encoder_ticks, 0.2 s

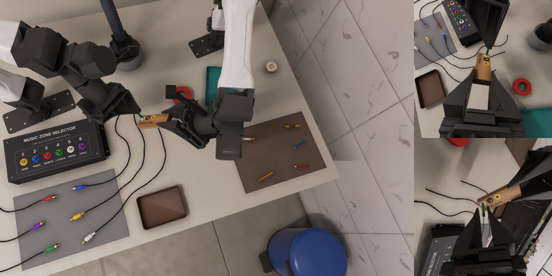R joints 58 -25 132 42 109 111, 233 -51 126, 54 26 -80, 67 45 59, 18. L joints 28 25 89 71 43 68, 294 2 139, -40 -62 -68, -71 68 -19, 33. Camera 559 -65 811, -24 20 -95, 46 89 7
2712,1758,3549,2521,3288,3309,18,2368,2329,3064,2859,2536,2817,33

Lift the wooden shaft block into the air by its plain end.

2686,1772,3533,2515,3244,3162,17,2368,2329,3064,2859,2536,2817,29
